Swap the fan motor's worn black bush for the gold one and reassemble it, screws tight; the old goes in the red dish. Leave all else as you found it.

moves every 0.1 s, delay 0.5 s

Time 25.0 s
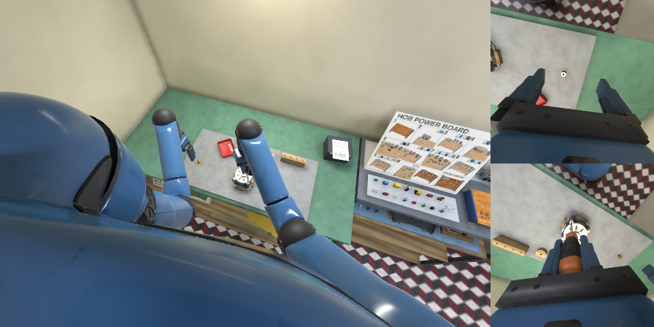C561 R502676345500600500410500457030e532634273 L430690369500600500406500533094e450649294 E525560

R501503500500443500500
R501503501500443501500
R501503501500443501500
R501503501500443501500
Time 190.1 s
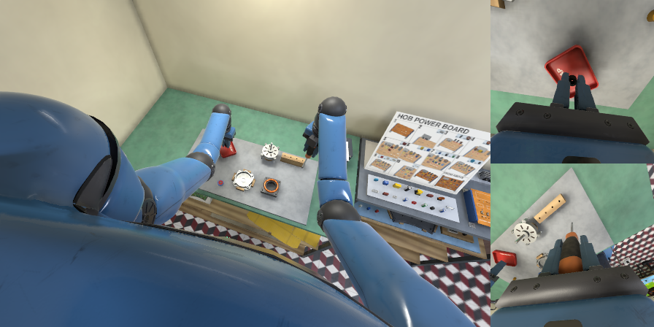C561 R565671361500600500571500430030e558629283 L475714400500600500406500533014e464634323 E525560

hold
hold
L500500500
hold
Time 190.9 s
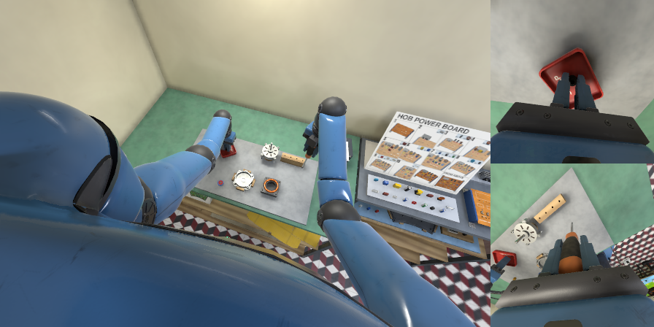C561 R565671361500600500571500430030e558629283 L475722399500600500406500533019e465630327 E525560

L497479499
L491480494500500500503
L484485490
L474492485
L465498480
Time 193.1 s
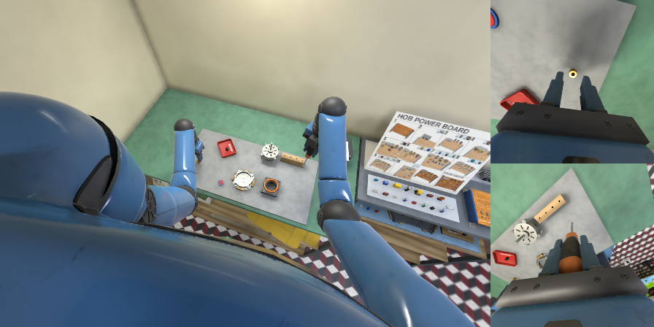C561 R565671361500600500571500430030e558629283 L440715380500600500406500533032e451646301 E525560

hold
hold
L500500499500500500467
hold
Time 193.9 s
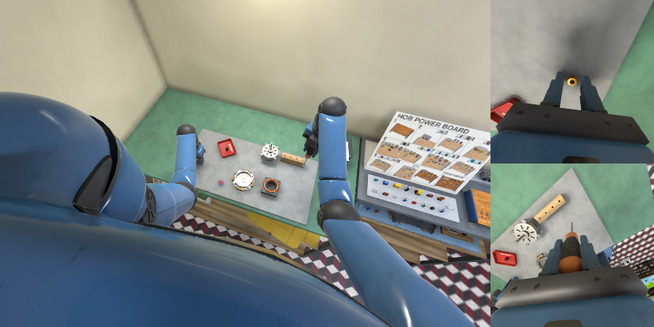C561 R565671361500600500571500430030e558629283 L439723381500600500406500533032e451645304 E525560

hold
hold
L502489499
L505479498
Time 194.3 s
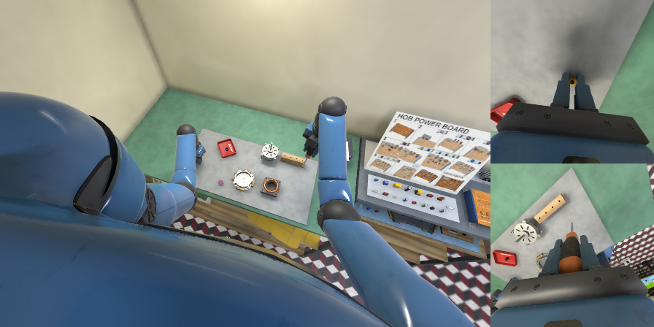C561 R565671361500600500571500430030e558629283 L439723381500600500406500533014e451645304 E525560

L511478494
L518483491
L529490487
L538496483
L544499480
L547500479
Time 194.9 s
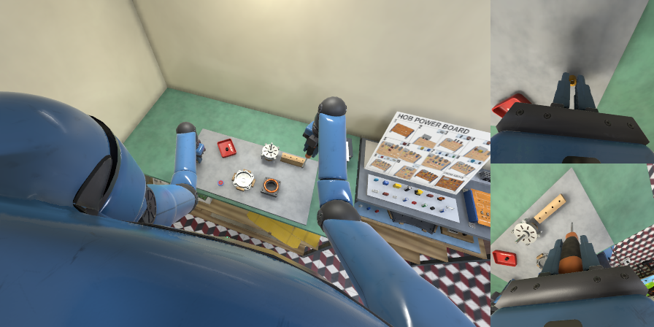C561 R565671361500600500571500430030e558629283 L440719380500600500406500533014e451646302 E525560

L548500479
L548500479
L548500478
L547500479
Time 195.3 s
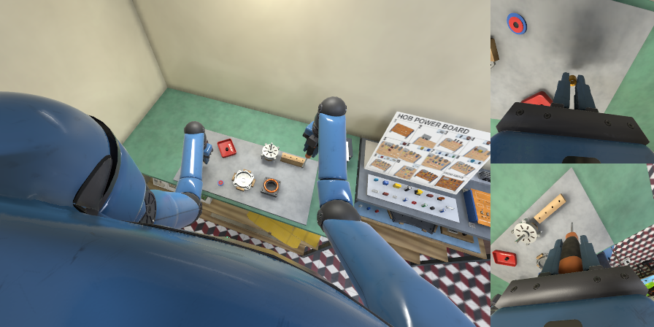C561 R565671361500600500571500430030e558629283 L453714375500600500406500533014e455648295 E525560

L543500481
L537500484
L527503488
L517507493
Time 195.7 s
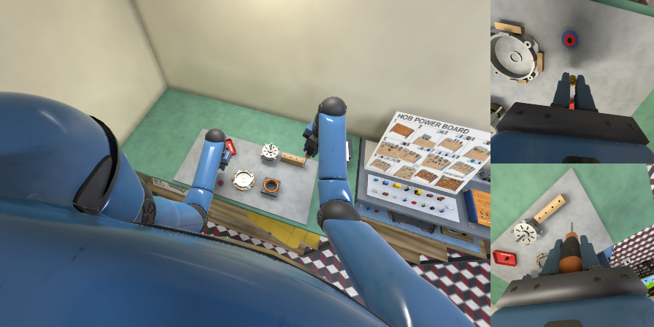C561 R565671361500600500571500430030e558629283 L474714366499600500406499533014e459651287 E525560

L509511497
L503514499
L500510500
hold
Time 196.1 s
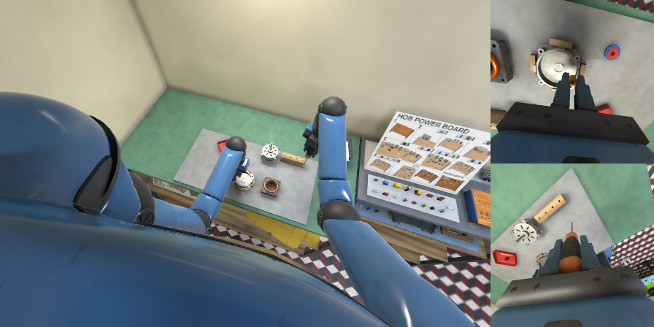C561 R565671361500600500571500430030e558629283 L492714357500600500406500533014e462651283 E525560

hold
hold
hold
L500500499
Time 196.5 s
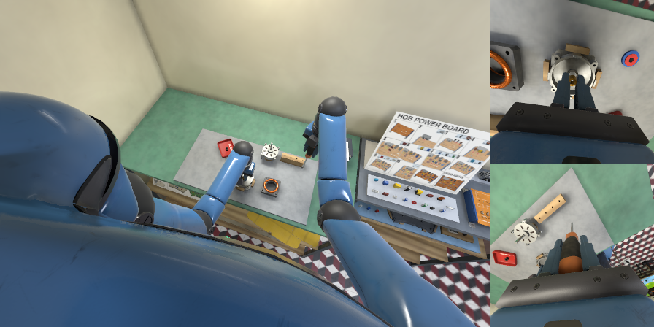C561 R565671361500600500571500430030e558629283 L497719355500600500406500533014e463651284 E525560

L500501499
L500503500
L500503500
L500503500
L500503500
L500503500
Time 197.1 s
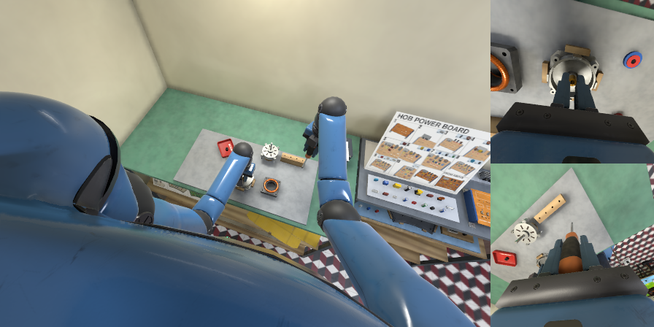C561 R565671361500600500571500430030e558629283 L497720355500600500406500533014e463651283 E525560

L500503500
L500503500
hold
L500500500
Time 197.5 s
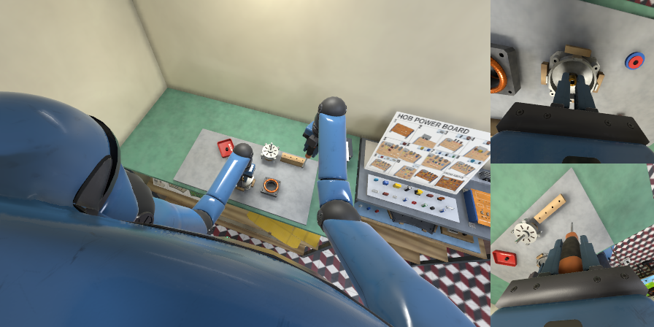C561 R565671361500600500571500430030e558629283 L497721355500600500406500533014e463651284 E525560

hold
hold
hold
hold
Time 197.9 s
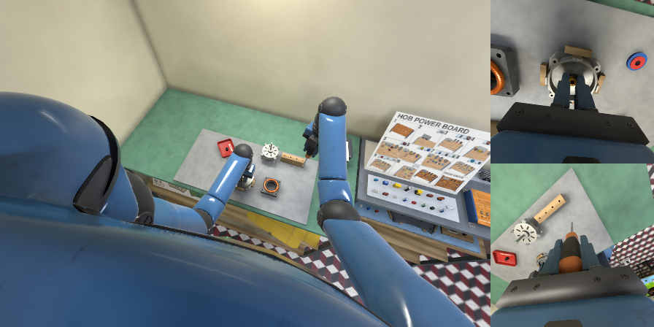C561 R565671361500600500571500430030e558629284 L497722355500600500406500533014e463651284 E525560

hold
L500500499500500500514
hold
hold
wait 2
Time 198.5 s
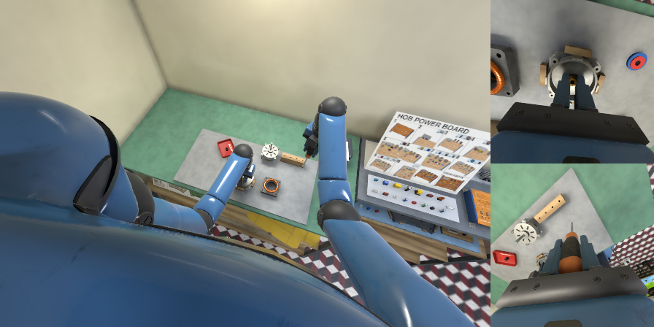C561 R565671361500600500571500430030e558629283 L497722355500600500406500533014e463651284 E525560

hold
L500499500
L498491500
L496482499500500500511
L489483498
L480489497
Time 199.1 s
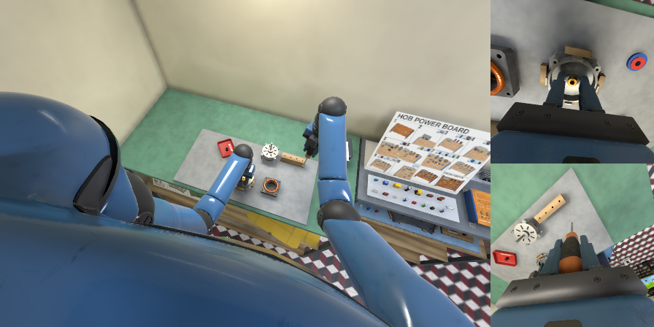C561 R565671361500600500571500430030e558629283 L497722355500600500406500533028e463651284 E525560

L468495496
L458498495
L456500494
L461500495
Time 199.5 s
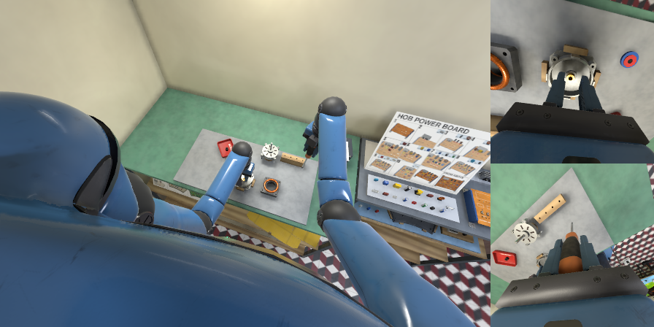C561 R565671361500600500571500430030e558629283 L496717355500600500406500533028e463651283 E525560

L472501496
L483502497
L492501499
L498500500
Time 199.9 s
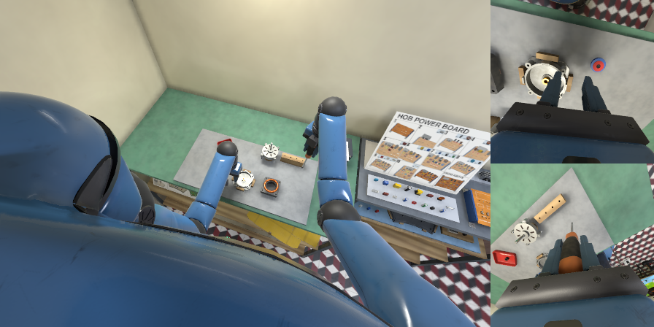C561 R565671361500600500571500430030e558629283 L481715353501600500406501533039e459652277 E525560

hold
hold
L500507500
L500514500
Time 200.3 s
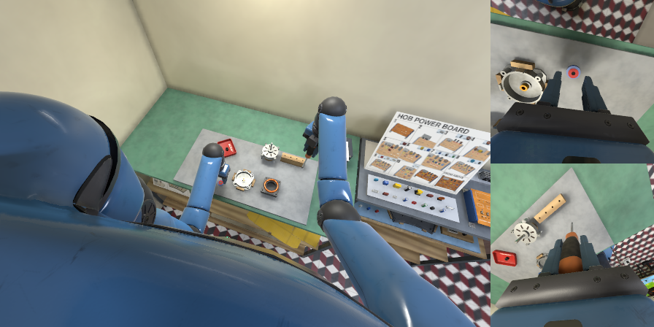C561 R565671361500600500571500430030e558629283 L470716352501600500406501533039e457652273 E525560

L500516499
L500514500
L500511500
L500508500
L500504500
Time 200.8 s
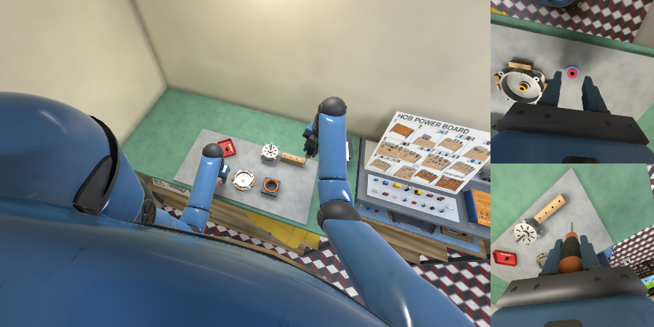C561 R565671361500600500571500430030e558629283 L470717352500600500406500533039e457652273 E525560

hold
hold
L500500499500500500497
hold
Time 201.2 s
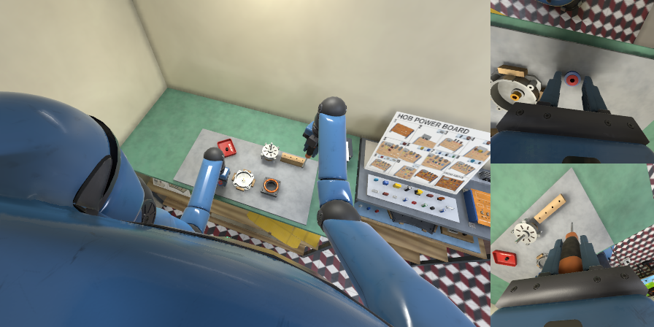C561 R565671361500600500571500430030e558629283 L470724351500600500406500533039e457652274 E525560

hold
hold
L500499500500500500497
hold
L500500500501500500497
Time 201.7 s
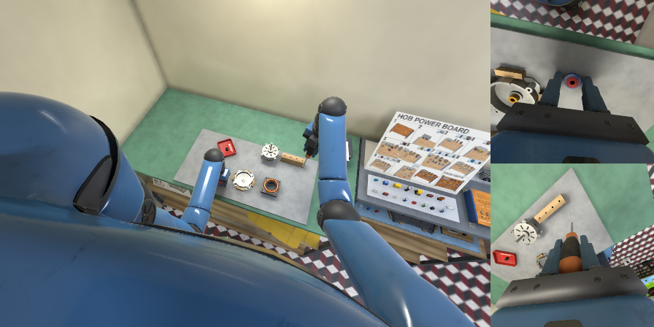C561 R565671361500600500571500430030e558629283 L470725351500600500406500533039e457652274 E525560

hold
L500500500500500500497
hold
hold
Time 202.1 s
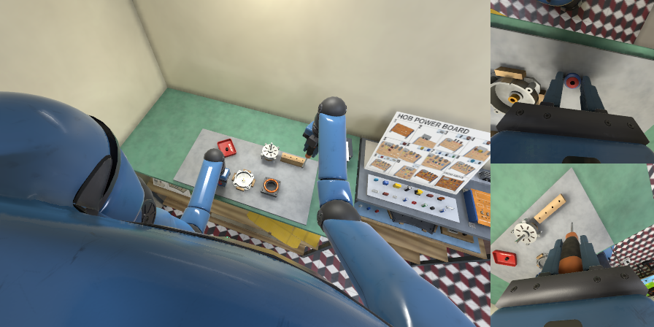C561 R565671361500600500571500430030e558629283 L470725351500600500406500533033e457652274 E525560

L499500500500500500496
L499500500500500500508
hold
hold
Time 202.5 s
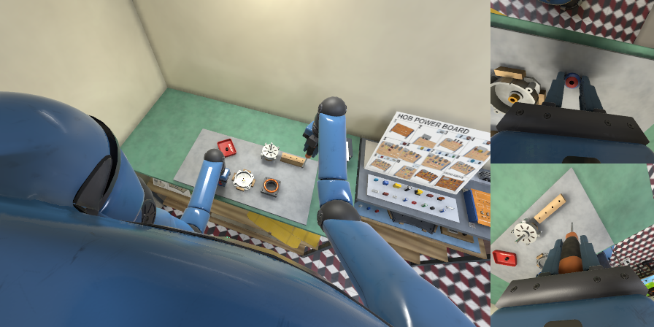C561 R565671361500600500571500430030e558629283 L470725352500600500406500533029e457652274 E525560

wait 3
L502489500500500500490
L504479500
L510478501
L518483502
L529489503
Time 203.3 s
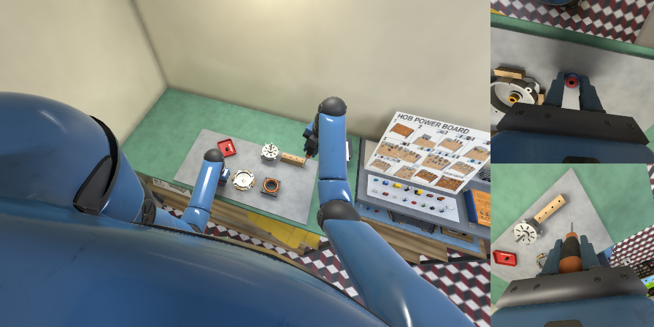C561 R565671361500600500571500430030e558629283 L470725352500600500406500533029e457652274 E525560

L537495505
L540499505
L539500505
L531501503
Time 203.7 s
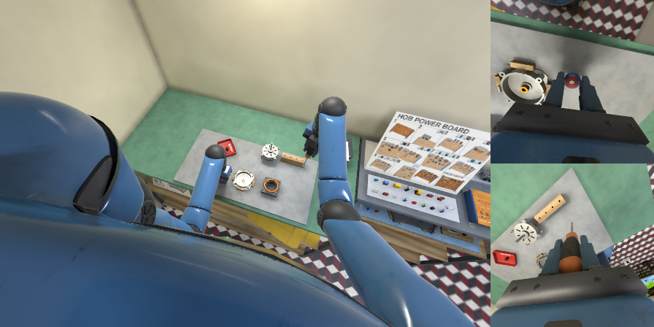C561 R565671361500600500571500430030e558629283 L473717352500600500406500533029e457652273 E525560

L521502502
L511506502
L504510500
L501508500
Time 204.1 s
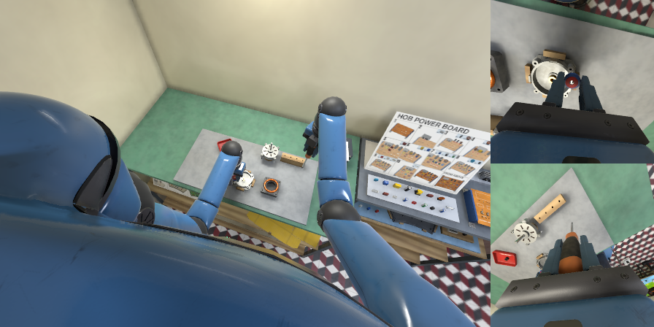C561 R565671361500600500571500430030e558629283 L489715354499600500406499533029e460652279 E525560

hold
hold
hold
hold
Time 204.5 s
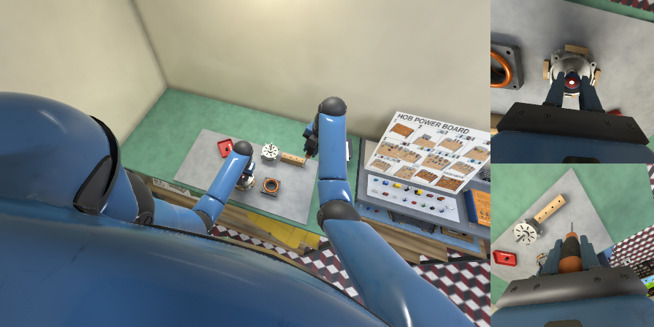C561 R565671361500600500571500430030e558629283 L497718355500600500406500533029e463651283 E525560

L500501500
L500503500
L500504500
L500503500
L500503500
L500503500
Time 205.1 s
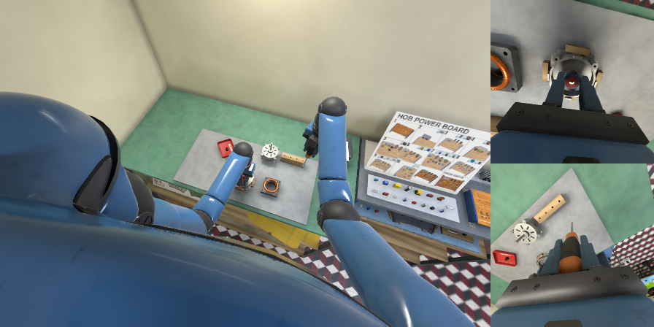C561 R565671361500600500571500430030e558629283 L497719355500600500406500533029e463651283 E525560

L500503500
L500503500
L500504500
L500503499
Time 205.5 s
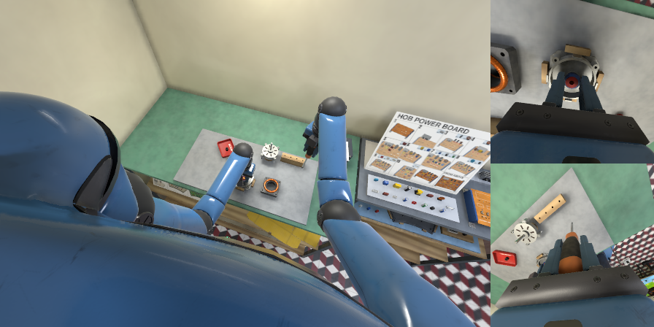C561 R565671361500600500571500430030e558629283 L497720355500600500406500533029e463651284 E525560

hold
L500500499
hold
hold
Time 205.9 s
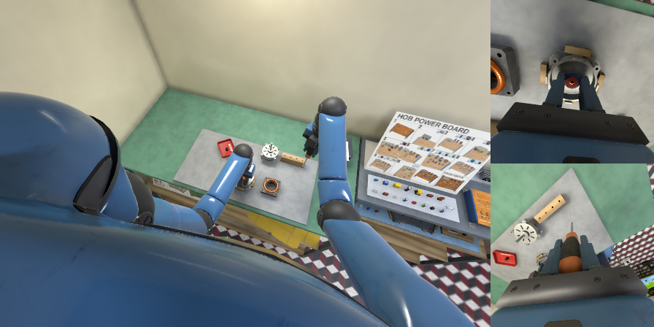C561 R565671361500600500571500430030e558629283 L497722355500600500406500533029e463651284 E525560

hold
hold
hold
L500500500500500500510
L500500500500500500508
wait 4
L500498500
L500495501
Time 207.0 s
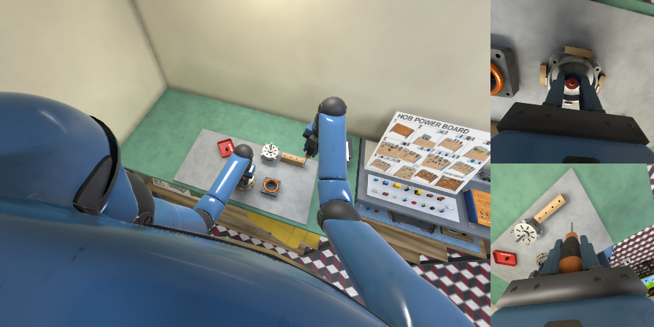C561 R565671361500600500571500430030e558629283 L498723355500600500406500533029e463651284 E525560

L500494501500500500497
hold
L500499500500500500497
hold
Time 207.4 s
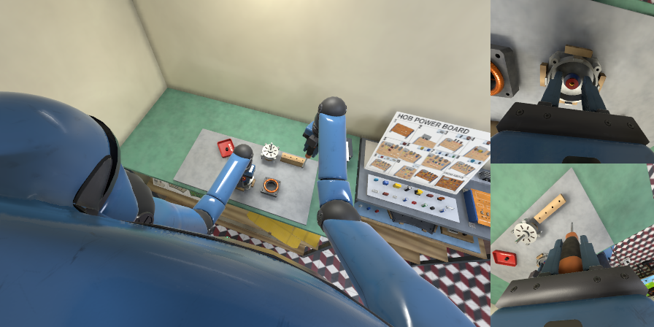C561 R565671361500600500571500430030e558629283 L498723355500600500406500533037e463651284 E525560

L500500500500500500497
hold
L500499499500500500497
hold
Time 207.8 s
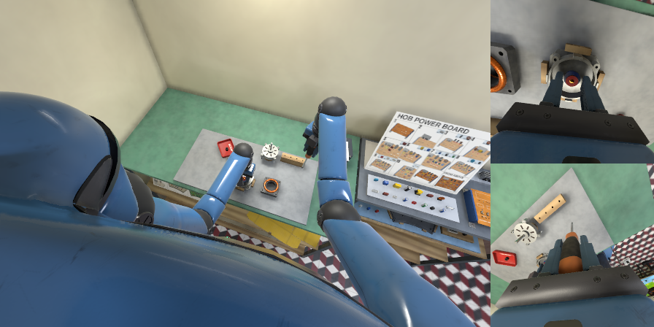C561 R565671361500600500571500430030e558629283 L498721356500600500406500533034e463651284 E525560

L500500500500500500497
hold
L499500500500500500497
hold
